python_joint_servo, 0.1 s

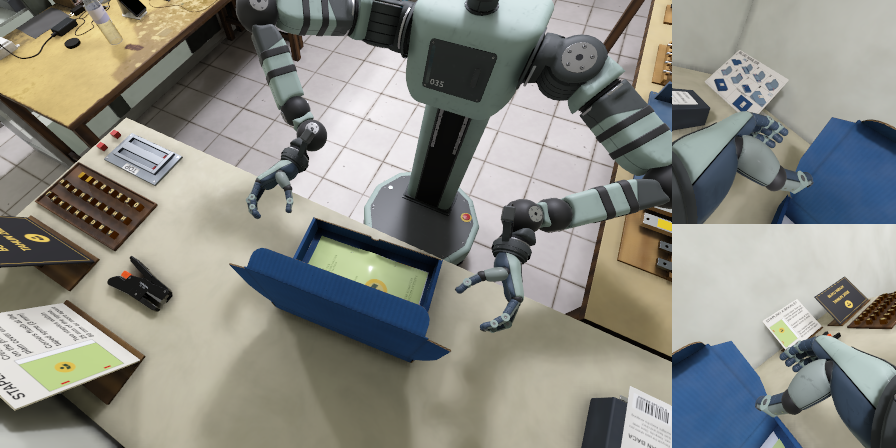R joints 120 50 30 122 -23 64 9, 596 -215 1011, 81 55 -19, 56 -83 0, 58, tips 13 4 104, 17 75 106, 3 75 105, -11 75 102. L joints 60 63 101 121 -23 57 -31, 597 216 1010, 81 -56 -18, -57 -82 -1, 58, tips 13 -4 104, 18 -75 105, 3 -74 106, -11 -75 102. Torso joints 688. Base. Camera 832 115 1606, -39 -28 -87, -48 87 -6
right.servo_j([2.097, 0.868, 0.516, 2.126, -0.407, 1.114, 0.148])
right.gripper.move(0.058)
right.move_thumb(0.013, 0.004, 0.104)
right.move_index(0.017, 0.075, 0.106)
right.move_middle(0.003, 0.075, 0.105)
right.move_ring(-0.011, 0.075, 0.102)
left.servo_j([1.042, 1.095, 1.770, 2.113, -0.408, 0.996, -0.541])
left.gripper.move(0.058)
left.move_thumb(0.013, -0.004, 0.104)
left.move_index(0.018, -0.075, 0.105)
left.move_middle(0.003, -0.074, 0.106)
left.move_ring(-0.011, -0.075, 0.102)
torso.move(0.688)
base.move(0.000, 0.000, 0.000)

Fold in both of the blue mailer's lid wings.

right.servo_j([2.094, 0.870, 0.514, 2.118, -0.408, 1.105, 0.151])
right.move_index(0.017, 0.074, 0.106)
right.move_ring(-0.011, 0.074, 0.102)
left.servo_j([1.044, 1.087, 1.770, 2.107, -0.407, 1.000, -0.544])
left.move_middle(0.004, -0.075, 0.105)
base.move(0.004, -0.008, 0.012)
